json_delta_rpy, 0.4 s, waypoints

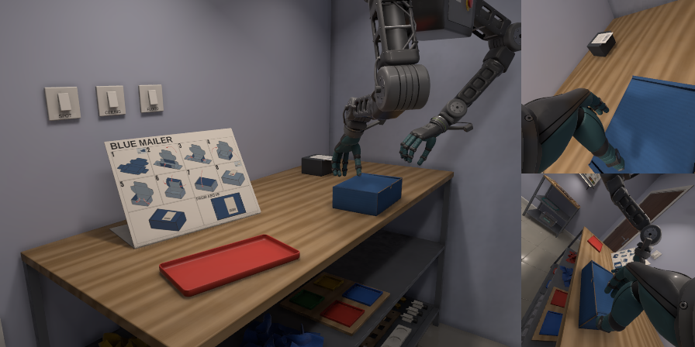R 50 -119 921, 28 20 -94, 33 90 29, 45, tips 15 16 125, 21 76 126, 4 76 125, -13 76 122. L 204 47 890, -19 12 -98, -84 49 22, 88, tips 13 3 125, 21 -98 126, 4 -103 126, -13 -103 122. Base. Camera -392 1246 1194, 62 -75 -23, -77 -63 -2

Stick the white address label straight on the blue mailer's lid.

{"right": {"position": {"x": 47.7, "y": -41.7, "z": 19.9}, "rotation": {"roll": 12.1, "pitch": -10.6, "yaw": -10.0}, "grip": 0.33, "thumb": {"thumb_x": 0.0, "thumb_y": 7.0, "thumb_z": -0.5}, "index": {"index_x": 0.0, "index_y": -5.8, "index_z": -1.0}, "middle": {"middle_x": 0.0, "middle_y": -2.9, "middle_z": 0.0}, "ring": {"ring_x": 0.0, "ring_y": -0.6, "ring_z": 0.0}}, "left": {"position": {"x": -3.9, "y": 18.3, "z": 32.4}, "rotation": {"roll": -1.1, "pitch": 0.3, "yaw": -12.3}, "grip": 0.59, "thumb": {"thumb_x": 1.9, "thumb_y": -15.9, "thumb_z": -0.9}, "index": {"index_x": -0.4, "index_y": 18.2, "index_z": -0.7}, "middle": {"middle_x": 0.0, "middle_y": 19.6, "middle_z": -0.5}, "ring": {"ring_x": 0.0, "ring_y": 20.6, "ring_z": -0.1}}, "base": {"forward": 0.0, "left": 0.2, "turn_left": 0.0}}
